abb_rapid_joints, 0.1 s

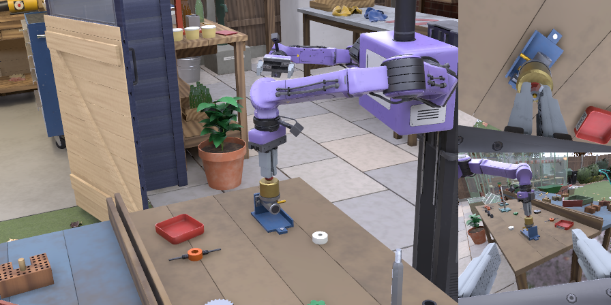R joints 131 116 52 128 -8 -65 117, 397 -252 1060, 33 94 -7, 94 -33 11, 94. L joints 121 50 55 95 81 93 135, 537 276 926, 0 -1 -100, 81 58 0, 12. Torso joints 689. Camera 822 1690 1543, -12 -93 -36, -99 15 -6
T_ROB_R: MoveAbsJ [131.3,115.8,51.8,128.2,-8.0,-64.6,116.8], vmax, fine, tool0;
T_ROB_R: g_MoveTo 94.0;
T_ROB_L: MoveAbsJ [120.8,49.9,54.5,94.7,81.3,92.7,134.8], vmax, fine, tool0;
T_ROB_L: g_MoveTo 12.1;
Set_torso [689.2];

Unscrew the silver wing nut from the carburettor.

T_ROB_R: MoveAbsJ [131.3,116.0,51.8,128.2,-8.0,-64.7,116.8], vmax, fine, tool0;
T_ROB_L: MoveAbsJ [121.1,49.8,54.5,94.6,81.4,93.0,134.6], vmax, fine, tool0;
T_ROB_L: g_MoveTo 43.1;
